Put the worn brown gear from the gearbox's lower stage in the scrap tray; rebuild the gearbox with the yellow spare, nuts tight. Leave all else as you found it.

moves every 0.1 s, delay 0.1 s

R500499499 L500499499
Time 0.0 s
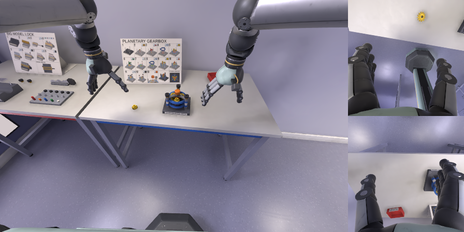C547 R548589354500600500400500502126t500425645i523574647m500574647r477574647e591502292 L425590373500600500600500498126t500576645i523426647m500426647r477426647e407510300

R500498499 L500498498
R500494498e498496502 L501494498e503496503
R500488498e498489502 L501487499e503490503
R500482498e498483502 L501481499e503484503
R501478498e498481502 L500478498e503481502
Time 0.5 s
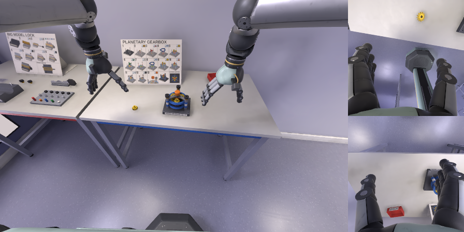C547 R548589354500600500400500502126t500425645i523574647m500574647r477574647e591501292 L425590373500600500600500498126t500576645i523426647m500426647r477426647e407508300

R501474499e497479501 L500474498e505479502
R500474499e497479501 L500474499e505479502
R500478499e497480502 L500478499e504480503
R500478499e497480502 L500478498e504481503
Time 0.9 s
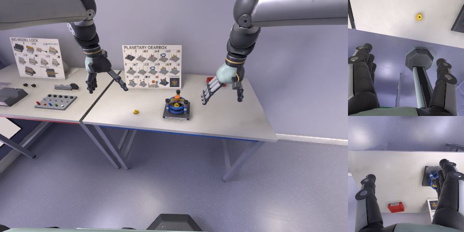C547 R548587354500600500400500502126t500425645i523574647m500574647r477574647e591501292 L425588373500600500600500498126t500576645i523426647m500426647r477426647e407508300

R500479499e498481502 L501479498e503482503
R500479499e498481502 L501479499e503481503
R501479498e498481502 L500479498e503481503
R501480498e498481502 L500479498e503482503
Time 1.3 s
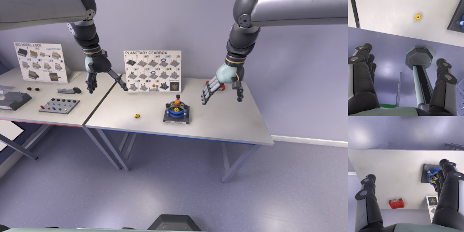C547 R548587354500600500400500502126t500425645i523574647m500574647r477574647e591501292 L425588373500600500600500498126t500576645i523426647m500426647r477426647e407508300

R500479499e498481502 L501479498e503481503
R500479499e498481503 L501479499e504481503
R500479499e498480502 L500479499e504480503
R501478498e498480502 L500478498e503481503
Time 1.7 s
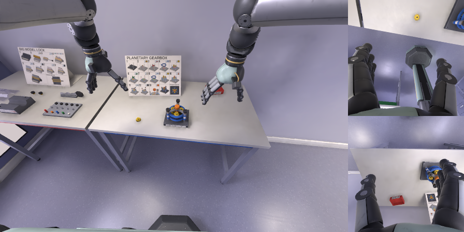C547 R548587354500600500400500502126t500425645i523574647m500574647r477574647e591501292 L425588373500600500600500498126t500576645i523426647m500426647r477426647e407508300

R501477498e497480502 L501477498e503480503
R500478499e497480502 L500478498e504481503
R500479499e497481502 L500479498e504481503
R500480499e498482503 L500480499e504482503
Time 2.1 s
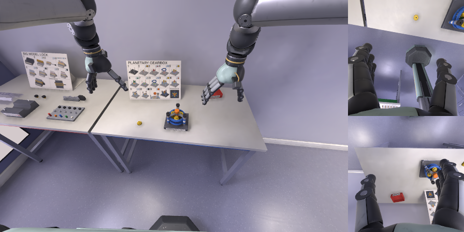C547 R548587354500600500400500502126t500425645i523574647m500574647r477574647e591501292 L425588373500600500600500498126t500576645i523426647m500426647r477426647e407508300

R500482499e499482503 L501482499e503483504
R501487498e499485504 L501487498e501486504
R501493498e499491503 L500492498e501492503
hold
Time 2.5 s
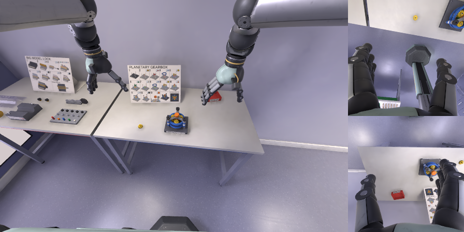C547 R548589354500600500400500502126t500425645i523574647m500574647r477574647e591502292 L425590373500600500600500498126t500576645i523426647m500426647r477426647e406509300

hold
hold
hold
L501499498
B502499500
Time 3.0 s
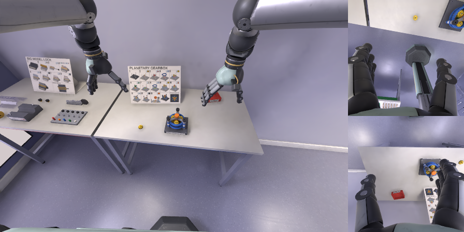C547 R548589354500600500400500502126t500425645i523574647m500574647r477574647e591502292 L425590373500600500600500498126t500576645i523426647m500426647r477426647e406510300

B507497499
B515495497
B524492495
B531489494
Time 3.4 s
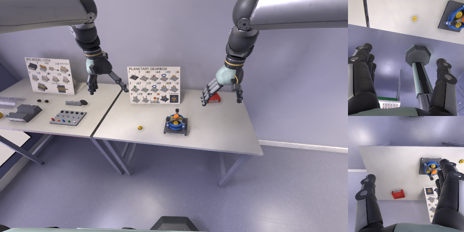C546 R548589355500600500400500502126t500425645i523574647m500574647r477574647e592503296 L425590374500600500600500498126t500576645i523426647m500426647r477426647e408510304

B537486493
B542484491
B545483491
B547483491
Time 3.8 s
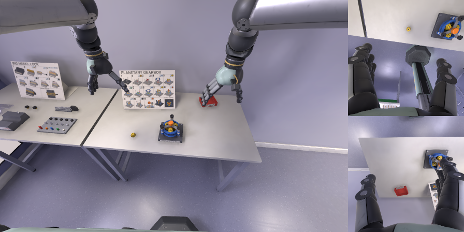C547 R548589354500600500400500502126t500425645i523574647m500574647r477574647e592503295 L425591373500600499600500498126t500576645i523426647m500426647r477426647e408510303

B547483491
B547483490
B545483491
B542485492
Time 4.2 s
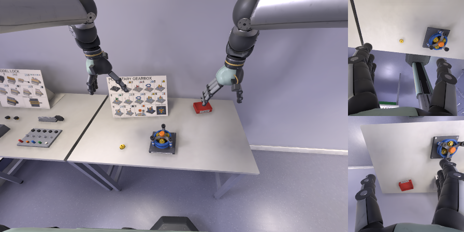C547 R548589354500600500400500502126t500425645i523574647m500574647r477574647e591502292 L425590373500600499600500498126t500576645i523426647m500426647r477426647e406510300

B538486492
B532489493
B523492495
B516494497
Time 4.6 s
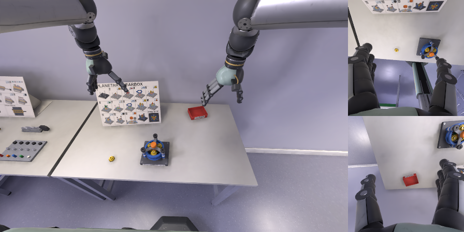C547 R548590353500600500400500502126t500425645i523574647m500574647r477574647e591502291 L425590372500600499600500498126t500576645i523426647m500426647r477426647e406509299

B508497499
hold
hold
hold
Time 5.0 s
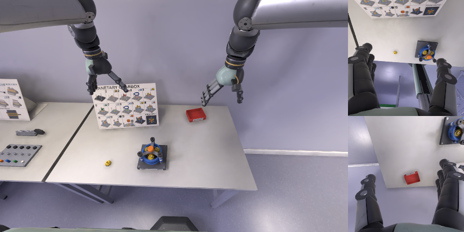C547 R548589353500600500400500502126t500425645i523574647m500574647r477574647e591502292 L425590372500600500600500498126t500576645i523426647m500426647r477426647e406509299

hold
hold
hold
hold
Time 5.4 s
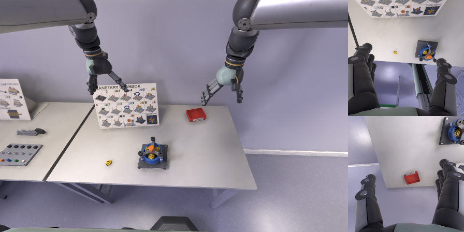C547 R548589354500600500400500502126t500425645i523574647m500574647r477574647e591502292 L425590373500600500600500498126t500576645i523426647m500426647r477426647e407510300

L500498497
hold
hold
Li500498499r500498499
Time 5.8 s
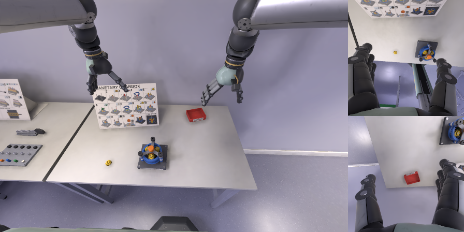C547 R548589354500600500400500502126t500425645i523574647m500574647r477574647e591502292 L425590373500600500600500498126t500576645i523426647m500426647r477426647e406510300

Li500490495r500490495
Li500486493r500486493
Li500480489r500480489
Li500484491r500484491
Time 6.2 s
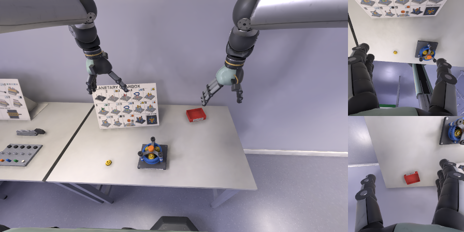C547 R548589354500600500400500502126t500425645i523574647m500574647r477574647e591502292 L425590373500600500600500498126t500576645i523416642m500426647r477416642e406510300

Li500487491r500487491
Li500491492r500491492
Li500494495r500494495
hold
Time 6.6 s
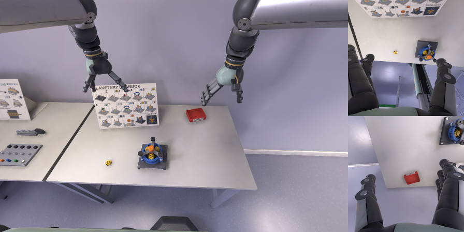C547 R548589354500600500400500502126t500425645i523574647m500574647r477574647e591502292 L425590373500600500600500498126t500576645i523400631m500426647r477400631e406510300

R508500497 L502503496500497500500t500496500m500504500
R519500494 L504507493500494500500t500493500m500507500e499500500
R534499490 L506512489500489500500t500490500m500510500e496501498
R547499487 L508516485500485500500t500489500m500510500
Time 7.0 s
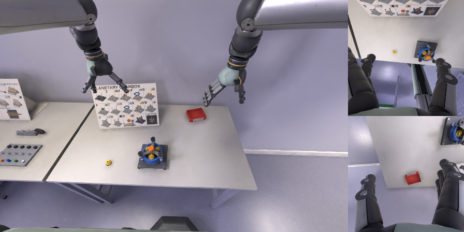C547 R554589353500600500400500502126t500425645i523574647m500574647r477574647e597503289 L426593371500600499600500504121t500571645i523397629m500431647r477397629e405510299

R552499485 L509519484500483500500t500490500m500511500
R553499485e528503479 L509520484501482500500t500492500m500511500
R545500488e521502483 L508521485500483500500t500494500m500511500
R534500491 L508521485500483500500t500495500m500511500
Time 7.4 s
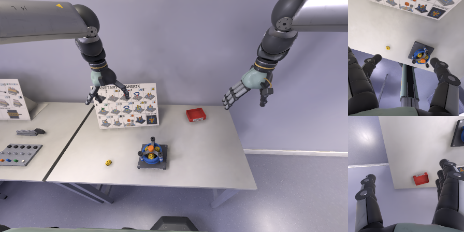C547 R575589347499600500400499502126t500425645i523574647m500574647r477574647e610504279 L430601365500600500595500530098t500560646i523397629m500445647r477397629e398514298

R519499494 L508521485500482500500t500494499m500511500
R507499497 L507521484500482499500t500493499m500511500
L507520484500483499500t500492499m500511500
L507521484500483500500t500491500m500512500
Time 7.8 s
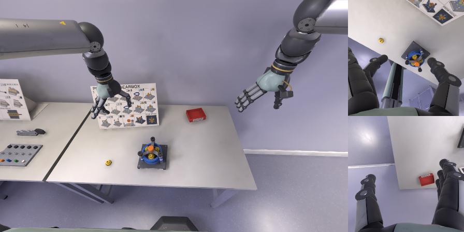C547 R583589346500600500400500502126t500425645i523574647m500574647r477574647e612505277 L433611359500600500584500554078t500553645i523397629m500457647r477397629e393520298

L508521484500482500500t500491500m500511500
L509520484500482500500t500491500m500505500
L508520484500483500500t500491500m500504500
L508520484500483500500t500491500
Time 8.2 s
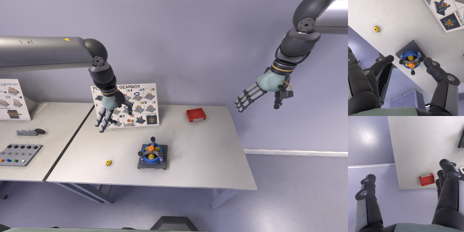C547 R583589346500600500400500502126t500425645i523574647m500574647r477574647e613505277 L437620352500600500567500574059t500544645i523397629m500468647r477397629e390526299

L508520485500483500500t500490500
L508520485500483500500t500499500m500503500
L508520484500482500500t500489498i500502501m500519495r500502501e500511504
L508520484501483500500t500498500i500500499m500501500r500500499e499510503
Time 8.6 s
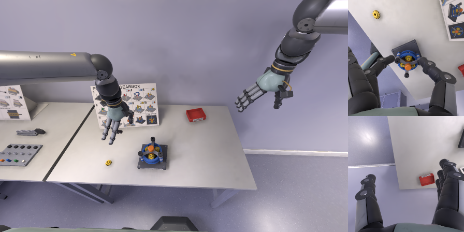C547 R583589346500600500400500502126t500425645i523574647m500574647r477574647e612505277 L441629346500600500545500589049t500537645i523397629m500470647r477397629e389531300

L508520484501483500500t500495500i500499499m500497500r500499499e500512504
L508520485500483499500e502512505
L508520485500483499500e501517505
L509521484500482500500e501519506
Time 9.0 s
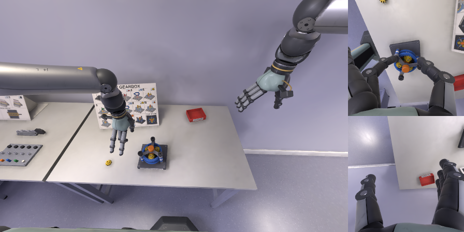C547 R583589346500600500400500502126t500425645i523574647m500574647r477574647e612505277 L444638340500600500520500598043t500532645i523397628m500471646r477397628e389536302

L508521484500482500500e502518506
L508520485500483500500
L508520485500483500500
L508519485500484500500
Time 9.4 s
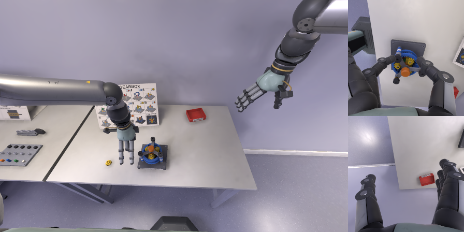C547 R583589346500600500400500502126t500425645i523574647m500574647r477574647e612505277 L448648334500600500494500600043t500531645i523397629m500470646r477397629e390543304

L506516488500487500500
L503511492500492500500
L501506495500496500500
L500502498
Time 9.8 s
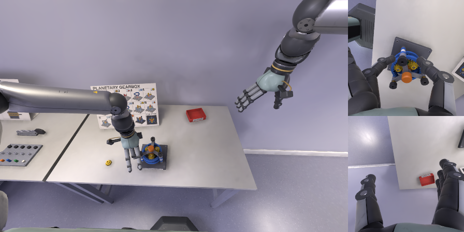C547 R583590346500600500400500502126t500425645i523574647m500574647r477574647e612505277 L450654329500600500477500597043t500531645i523397629m500470646r477397629e390547305

hold
hold
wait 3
R500498498 L499499498
hold
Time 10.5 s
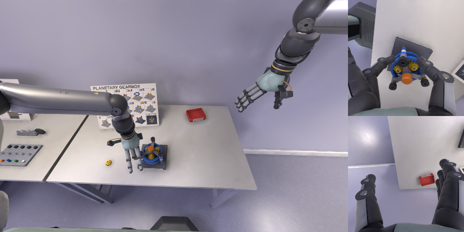C547 R583589346500600500400500502126t500425645i523574647m500574647r477574647e612505277 L450654329500600500476500597043t500531645i523397629m500470646r477397629e390547305

hold
R499499498 L500499499
hold
Lt500498500m500502500
Lt500495500m500505500
hold
Lt500495499i500501501m500506499r500501501
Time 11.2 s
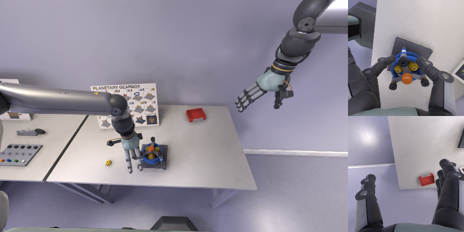C547 R583589346500600500400500502126t500425645i523574647m500574647r477574647e612505277 L450654329500600500476500597038t500529645i523397629m500473646r477397629e390547305

Lt500484495i500504504m500522492r500504504
Lt500497499i500501500m500504499r500501500
L501500499t500502501i500500499m500496502r500500499
L505504499i500498498r500498498
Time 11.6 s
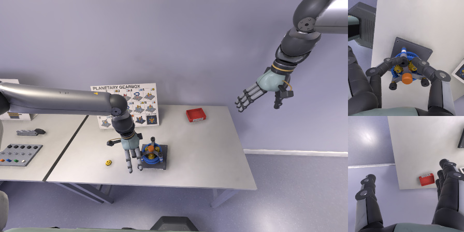C547 R583589346500600500400500502126t500425645i523574647m500574647r477574647e612505277 L450654329500600500476500597017t500520643i523400631m500485643r477400631e390547305

L509508498
L511510498
L510509499
L506505499
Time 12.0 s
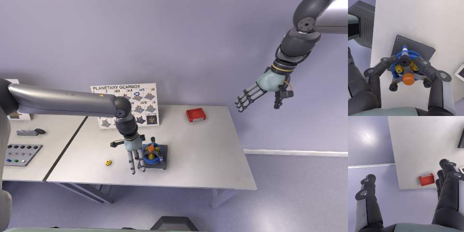C547 R583589346500600500400500502126t500425645i523574647m500574647r477574647e612505277 L454658329500600500476500597032t500526645i523397629m500476647r477397629e394550308

hold
hold
hold
hold
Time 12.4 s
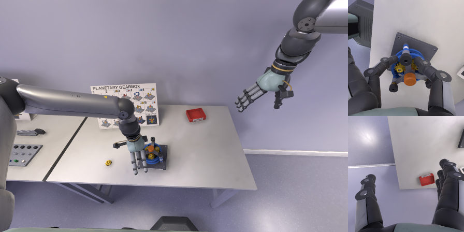C547 R583589346500600500400500502126t500425645i523574647m500574647r477574647e612505277 L455659329500600500476500597032t500526645i523397629m500476647r477397629e395550308

L486500507m500501500
L476500512t500496499i500501501m500506498r500501501
L492499504t500499500i500500501m500501500r500500501
L516499495t500496499i500501501m500507498r500501501e512500508
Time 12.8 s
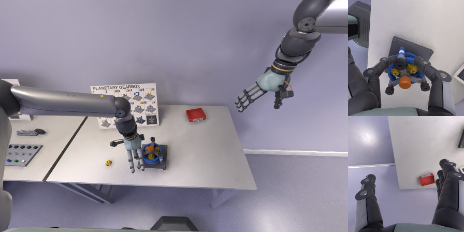C547 R583589346500600500400500502126t500425645i523574647m500574647r477574647e612505277 L449659332500600500476500597030t500525645i523398629m500477646r477398629e391550306

L526499501t500500501i500500499m500498501r500500499e523500514
L527498511e524499514
L522499495501500500500i500497497r500497497
L512500473t500501500m500506499
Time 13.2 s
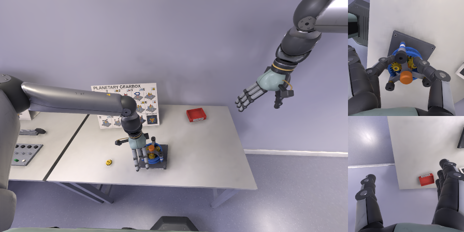C546 R583589346500600500400500502126t500425645i523574647m500574647r477574647e612505278 L459658333500600500477500597033t500524645i523401632m500474647r477401632e399550311

L493500479i500496496m500502500r500496496
L477499496i500496496m500501500r500496496
L472499495
L474500487t500498499
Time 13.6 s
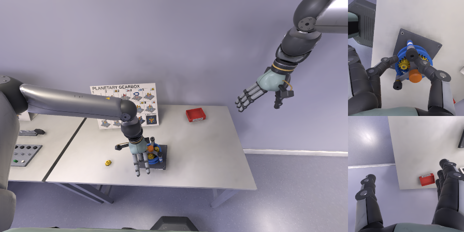C547 R583589345500600500400500502126t500425645i523574647m500574647r477574647e612505277 L455658327500600501477499597032t500527645i523400632m500477647r477400632e392550307

L481500504t500496499
L489499527
L506499520t500499500e511497508
L522499501e518499512
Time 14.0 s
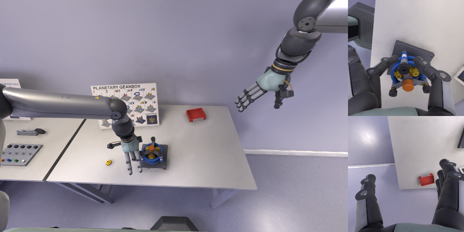C546 R583589346500600500400500502126t500425645i523574647m500574647r477574647e613505278 L449658332500600500477500597030t500524645i523400632m500477647r477400632e392550307

L526499502e522499514
L525498510
L519498494m500505498
L511500472m500507498
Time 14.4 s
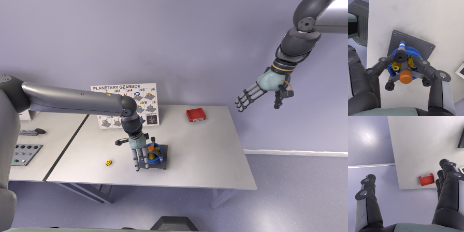C547 R583589346500600500400500502126t500425645i523574647m500574647r477574647e612505277 L459659333500600500477500597033t500525645i523400632m500474648r477400632e399550311

L494500479m500502499
L478499497
L472499495
L474500486
